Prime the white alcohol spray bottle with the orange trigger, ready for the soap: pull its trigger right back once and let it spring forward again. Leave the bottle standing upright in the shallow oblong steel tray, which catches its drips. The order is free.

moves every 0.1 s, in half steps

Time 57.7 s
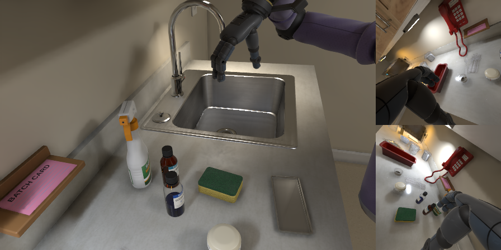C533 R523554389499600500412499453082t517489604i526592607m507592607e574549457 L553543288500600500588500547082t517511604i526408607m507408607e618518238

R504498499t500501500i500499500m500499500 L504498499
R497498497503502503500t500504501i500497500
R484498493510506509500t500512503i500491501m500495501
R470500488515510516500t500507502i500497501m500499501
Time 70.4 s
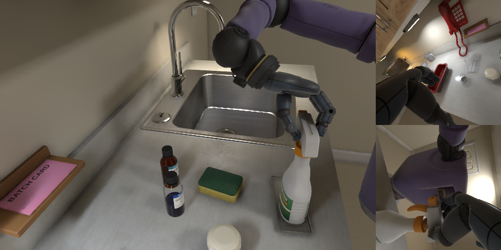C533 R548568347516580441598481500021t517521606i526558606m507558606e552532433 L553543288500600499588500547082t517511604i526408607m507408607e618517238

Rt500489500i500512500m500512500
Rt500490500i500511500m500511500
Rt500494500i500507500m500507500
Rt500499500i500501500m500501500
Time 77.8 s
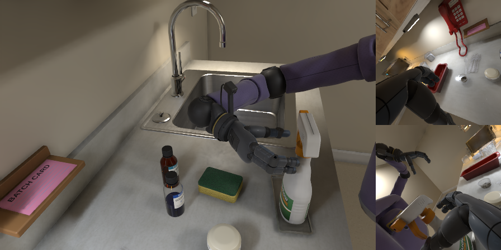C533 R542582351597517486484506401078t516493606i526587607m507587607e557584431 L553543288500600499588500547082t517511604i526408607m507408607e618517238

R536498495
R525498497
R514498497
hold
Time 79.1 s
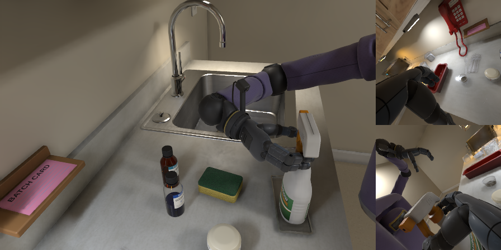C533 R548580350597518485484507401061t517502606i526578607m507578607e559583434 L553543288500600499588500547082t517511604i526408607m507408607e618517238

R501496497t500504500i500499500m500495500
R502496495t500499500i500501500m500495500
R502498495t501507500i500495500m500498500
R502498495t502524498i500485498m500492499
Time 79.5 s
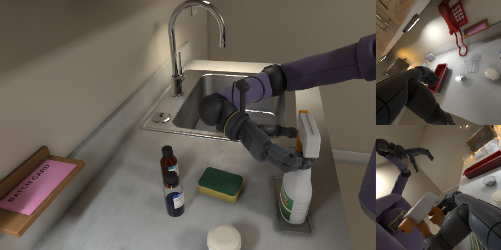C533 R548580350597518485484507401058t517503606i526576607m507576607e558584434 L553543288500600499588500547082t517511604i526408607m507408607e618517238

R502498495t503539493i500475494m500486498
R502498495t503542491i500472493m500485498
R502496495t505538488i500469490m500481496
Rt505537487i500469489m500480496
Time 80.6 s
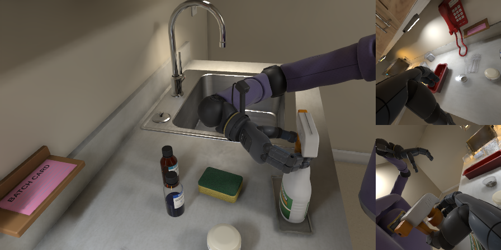C533 R547580349597518485484507401041t515512606i526568606m507568606e558584433 L553543288500600499588500547082t517511604i526408607m507408607e618517238

hold
Rt504523495i500484496m500491498
R504498499498502501500t501508499i500495499m500497499
R504498500t500499500i500501500m500501500
R505498502500500500500t500497500i500503500m500503500
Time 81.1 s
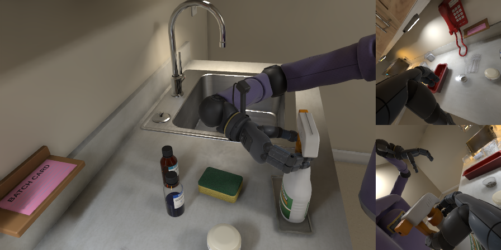C533 R548580349597518484483506402049t515506605i526571606m507571606e558584433 L553543288500600499588500547082t517511604i526408607m507408607e618517238

R503500503t500497500i500505500m500505500
R503502503t500489500i500515500m500515500
R503502503t501487499i500520499m500520499
R503502503i500516499m500513499
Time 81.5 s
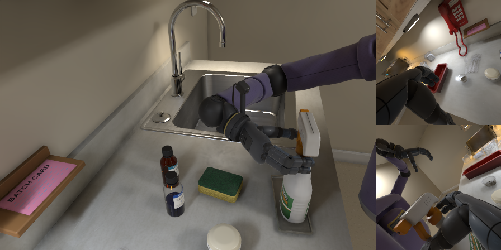C533 R548581350597517485484506402079t516493605i526587607m507587607e559584434 L553543288500600500588500547082t517511604i526408607m507408607e618517238

R503500503t501496499i500504500m500503500
R503500503t500502500i500497500
Rt500504501
R500498500m500498500
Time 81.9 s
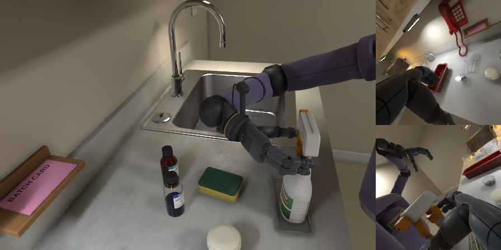C533 R548582350597518485484506402078t517493605i526587606m507587606e559584434 L553543288500600500588500547082t517511604i526408607m507408607e618517238

R479498502i500499500
R455498506i500499500m500499500
R442496510
R435492510
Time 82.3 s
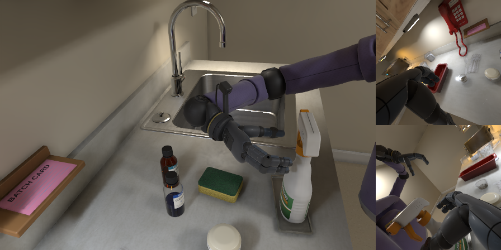C533 R537582352597517485484506402076t517494606i526586606m507586606e556584429 L553543288500600499588500547082t517511604i526408607m507408607e618517238

R431480510
R427470511
R440470510
R460478507
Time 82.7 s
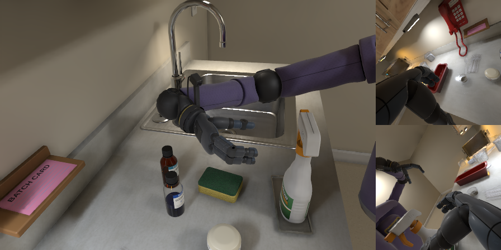C533 R524577354597517485484506402076t517494606i526586606m507586606e549581419 L553543288500600499588500547082t517511604i526408607m507408607e618517238

R480486503
R494492500
hold
hold
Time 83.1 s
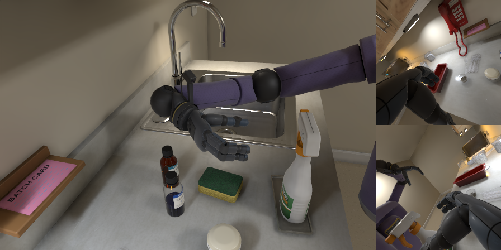C533 R521576355597517485484506402076t517494606i526586606m507586606e547579417 L553543288500600499588500547082t517511604i526408607m507408607e618517238

hold
hold
hold
hold
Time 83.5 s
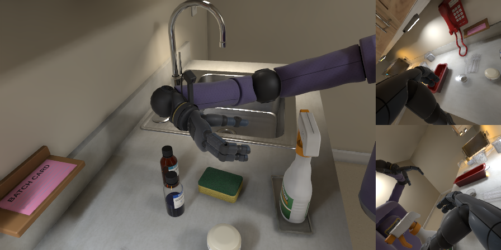C533 R521576354597517485484506402076t517494606i526586606m507586606e547579417 L553543288500600499588500547082t517511604i526408607m507408607e618517238

hold
hold
hold
hold
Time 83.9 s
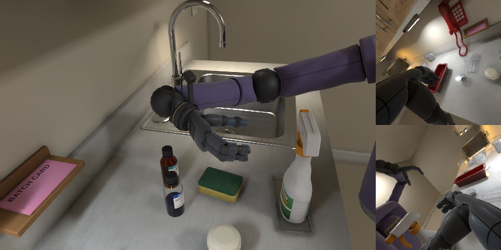C533 R521576354597517485484506402076t517494606i526586606m507586606e547580417 L553543288500600499588500547082t517511604i526408607m507408607e618517238

done
